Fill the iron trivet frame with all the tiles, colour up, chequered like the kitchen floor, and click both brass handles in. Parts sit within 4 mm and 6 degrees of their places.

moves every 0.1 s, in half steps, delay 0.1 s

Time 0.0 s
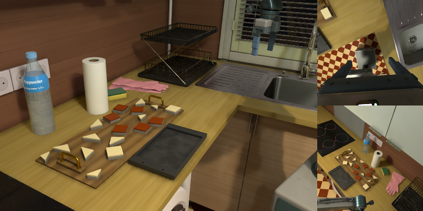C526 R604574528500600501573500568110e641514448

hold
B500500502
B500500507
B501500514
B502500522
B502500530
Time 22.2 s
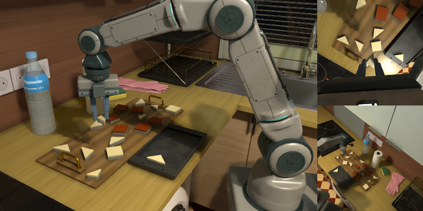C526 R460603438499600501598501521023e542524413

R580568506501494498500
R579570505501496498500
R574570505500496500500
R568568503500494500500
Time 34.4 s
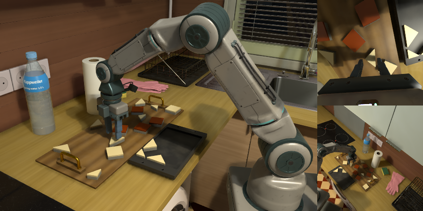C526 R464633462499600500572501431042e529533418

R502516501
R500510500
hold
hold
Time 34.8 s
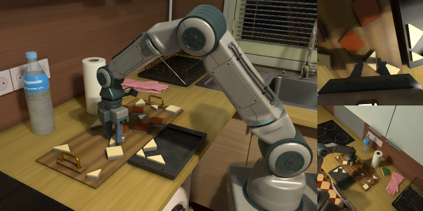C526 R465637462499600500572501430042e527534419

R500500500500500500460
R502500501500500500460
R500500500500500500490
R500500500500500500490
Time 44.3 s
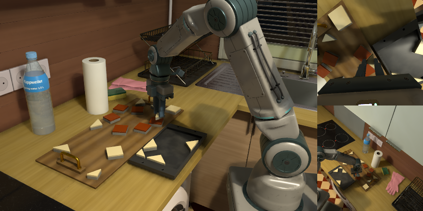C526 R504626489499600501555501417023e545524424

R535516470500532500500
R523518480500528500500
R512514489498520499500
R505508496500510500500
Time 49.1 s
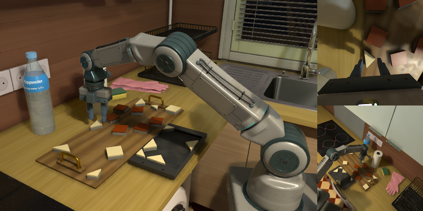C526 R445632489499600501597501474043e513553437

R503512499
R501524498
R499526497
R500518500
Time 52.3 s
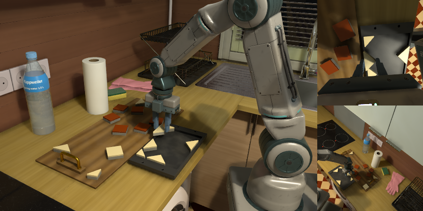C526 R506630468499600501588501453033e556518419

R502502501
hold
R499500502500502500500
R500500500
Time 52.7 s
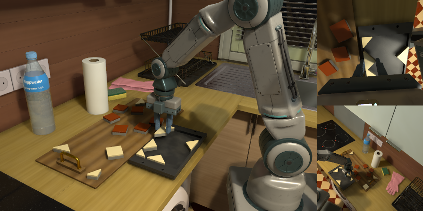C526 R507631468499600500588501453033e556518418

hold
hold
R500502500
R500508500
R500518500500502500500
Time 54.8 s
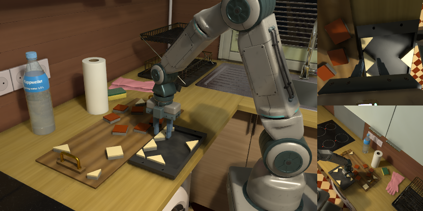C526 R507636469499600501588501452039e552520420

R496480502
R485472512500498500500
R472470524500494500519
R453474541500492500500
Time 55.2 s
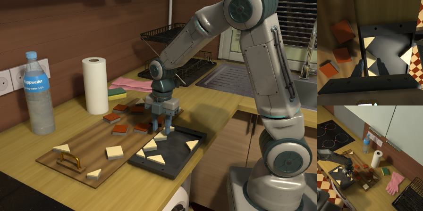C526 R505632470499600500588501452039e553519419

R440484553500492500500
R437500557500494500500
R442512550500494500500
R459516535500494500500
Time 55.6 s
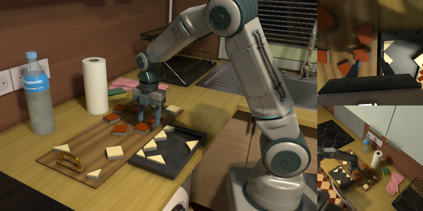C526 R493629481499600500590501457058e544524424

R475518522500494500500
hold
R499504502
R500500500
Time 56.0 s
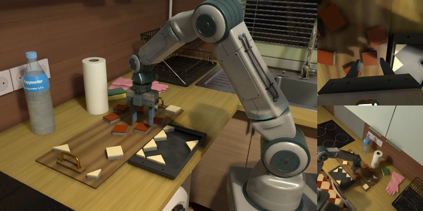C526 R488632485500600500592500460058e538528427

hold
R500502500
R500514500
R500524500
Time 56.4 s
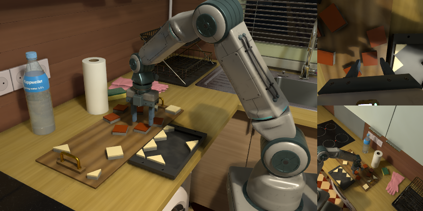C526 R488632485499600500592501460058e538528427

R500526500
R502516501
R502508501
R500504500
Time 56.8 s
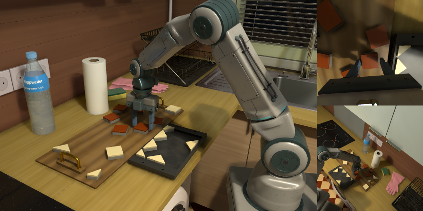C526 R488637485500600500592501460058e536530428

hold
hold
R500500500500498500460
R500500500500498500460
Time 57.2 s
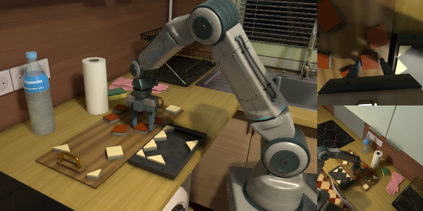C526 R488637485500600500592501460058e536530429

R500500500500500500460
R500500500500502500490
R500500500500500500490
R500500500500500500490
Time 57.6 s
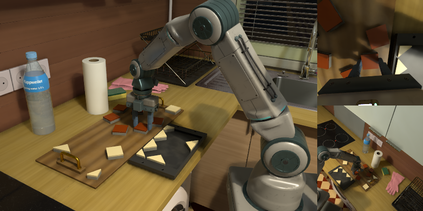C526 R488637485499600500592501460049e536530429

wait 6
R500492500
R500482500
R500472500
R501468498500498500500
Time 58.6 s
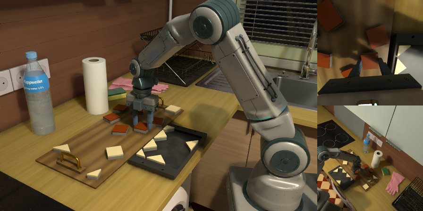C526 R488635485499600500592501460049e536529428

R504466483500490500500
R509466465500480500500
R515472442500472500500
R516480426500468500500
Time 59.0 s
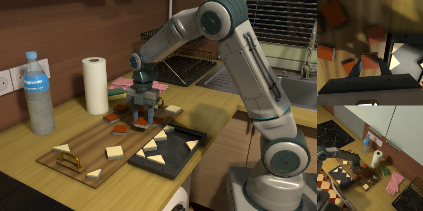C526 R489630483499600500594501465049e541526425

R518488420500466500500
R519494419500466500500
R520498417498468499500
R519502419498468499500
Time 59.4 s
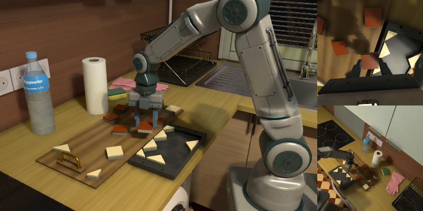C526 R493626465499600501600501491049e551520419

R519510419500468500500
R518516423500468500500
R514518440500468500500
R509518462498472499500
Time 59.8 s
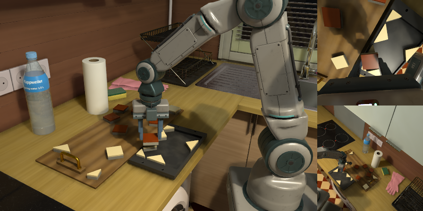C526 R497628448499600501599501514049e559517414

R505514482498482499500
R503508492500490500500
hold
hold
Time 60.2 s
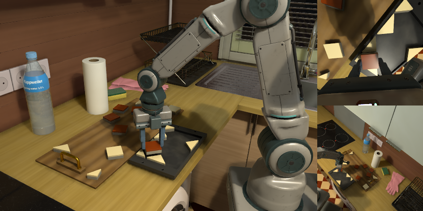C526 R498631443499600500596500529049e560517413

hold
R500500500
R500504500
R500508500
R500510500
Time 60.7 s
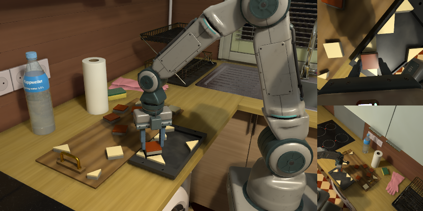C526 R498631443499600500596501529049e560517413

R500510500
R501510498
R501512498
R498510499
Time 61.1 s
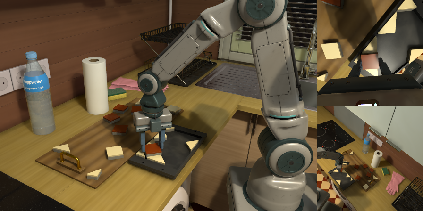C526 R498633443499600500596501529049e558517414

R496506499
hold
hold
hold
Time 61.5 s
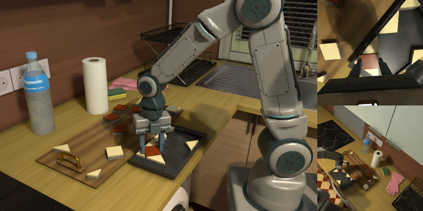C526 R498635442499600500596501529049e557518414

R500500500500498500510
R500500500500498500506
hold
hold
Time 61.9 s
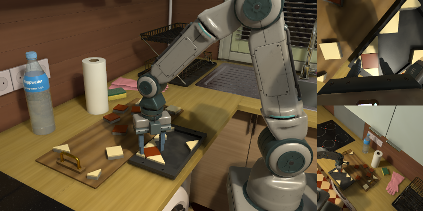C526 R498635442499600500595501530055e557518414

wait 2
R500490500
R496478499
R477474501500490500500
R453478505500480500487
R425486507500472500500
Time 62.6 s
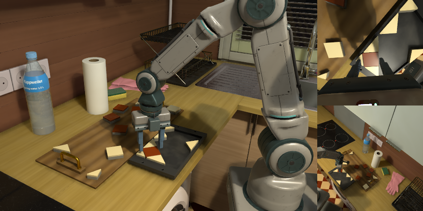C526 R496631442499600500595501532055e558517413

R408488508500468500500
R398492508498466499500
R395496509500464500500
R393498507500464500500
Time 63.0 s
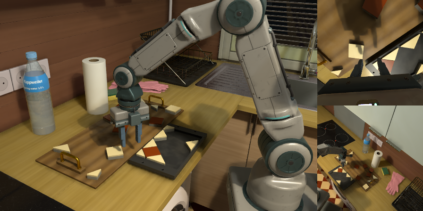C526 R481629444499600500587500549042e546522415

R393498507500466500500
R392502509499466502500
R394504510499466502500
R394506510502466501500
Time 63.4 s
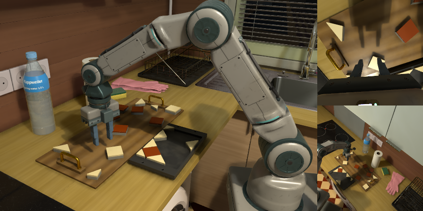C526 R456628445500600500569500572042e530532418

R396508507502466501500
R405510508499466502500
R419510508499466502500
R442512507501470503500
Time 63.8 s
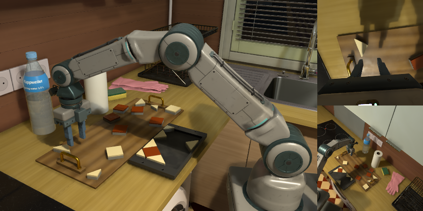C526 R434630447500600500549500587042e515547423

R463512501502474501500
R482506502500484500500
hold
hold
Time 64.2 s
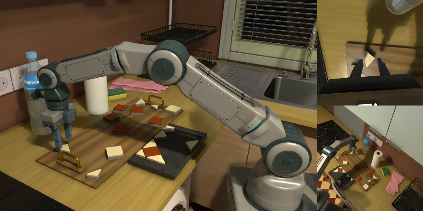C526 R425632448500600500532500595042e508556425

hold
hold
R500512500
R500524500
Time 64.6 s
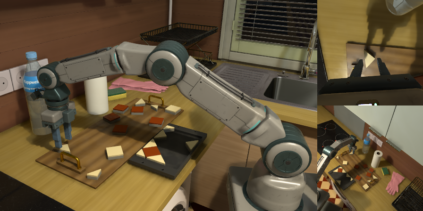C526 R425632448500600500532500595042e508556425

R501526498500498500500
R501518498
R500508500
hold
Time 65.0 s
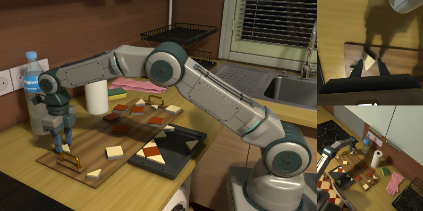C526 R425636448500600500531500595042e508557425

hold
R500500500500500500460
R500500500500500500460
R500500500500500500490
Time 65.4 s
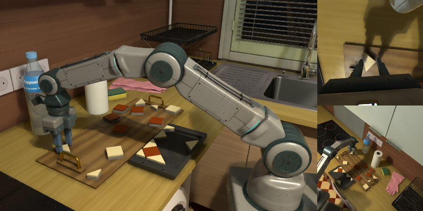C526 R425637448500600500531500595033e508557425

R500500500500500500490
R500500500500500500490
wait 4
R500486500
R503472499500498500500
R521464497500488500500
R544468496500476500500
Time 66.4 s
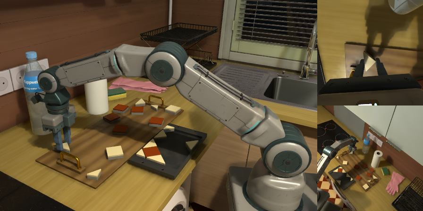C526 R425634448500600500531500595033e508556425

R569472494500468500500
R589476493500464500500
R600482491500462500500
R605486491500460500500
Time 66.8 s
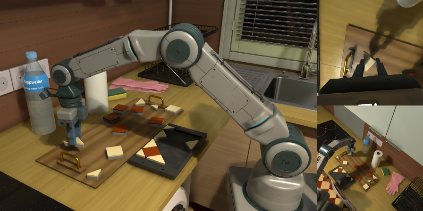C526 R438629446499600500510500599033e519542425

R605490491498460499500
R605492491499460497500
R606494490501460498500
R606496490501462498500
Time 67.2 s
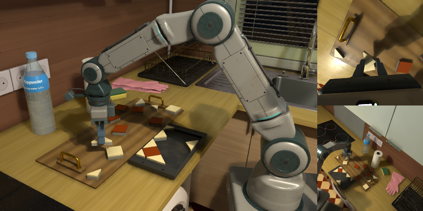C526 R460626445499600500481500598033e536528424

R606498490498462499500
R605500491498460499500
R605500491498460499500
R605500491501462498500
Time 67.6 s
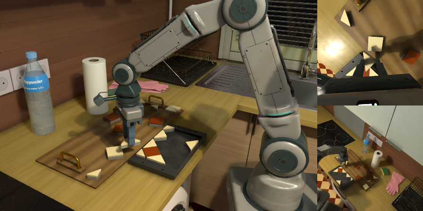C526 R482626443499600500454499589033e553519421

R605504491501462498500
R605508491500460500500
R600510491498460499500
R592512492499462497500
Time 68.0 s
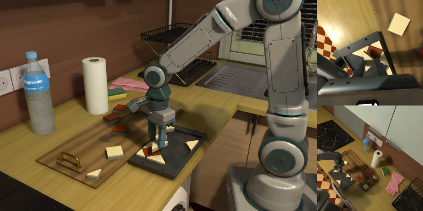C526 R505627441499600501431499572033e570514416

R572514493501464498500
R548514497500466500500
R526510498500478500500
R510506500498490499500
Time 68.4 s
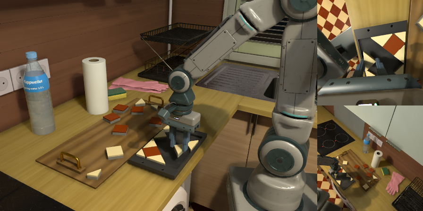C526 R520630440499600501414499551033e580513412

R503502499501496498500
hold
R500500500500500500500
hold
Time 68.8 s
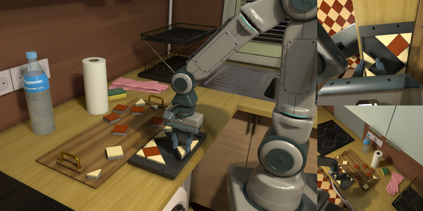C526 R522631440500600501412499547033e580513411

hold
R499502502
R499508502
R499520502
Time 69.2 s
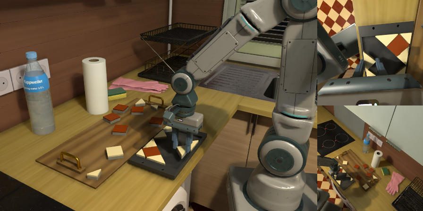C526 R522631440500600501412499547033e580513412

R500528500
R501524498
R504512498
R504504498
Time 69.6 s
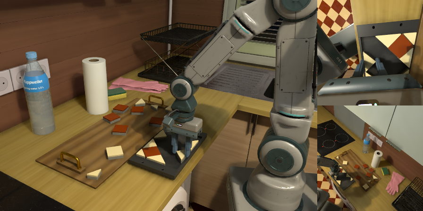C526 R521635440500600501412500547033e576513414

hold
hold
R500500500500500500510
R500500500500500500506
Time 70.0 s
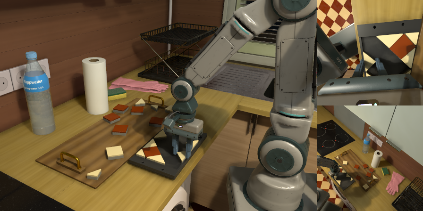C526 R522636440500600501412499547033e576513414

hold
hold
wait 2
R500490500
R497478498
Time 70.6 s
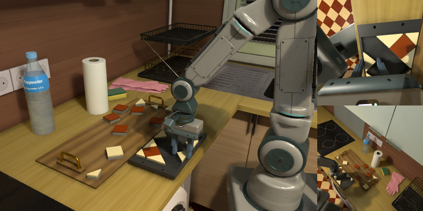C526 R522636440500600501412499547039e576513414

R481474492500506500500
R460474485500510500493
R435480475500514500500
R418484468500516500500
